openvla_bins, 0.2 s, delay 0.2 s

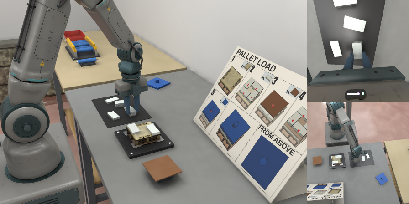R -79 27 1097, 0 88 47, 85 -25 47, 25. Base. Camera 552, 0 -89 -46

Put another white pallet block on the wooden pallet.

129 120 119 126 151 140 35 128 128 128
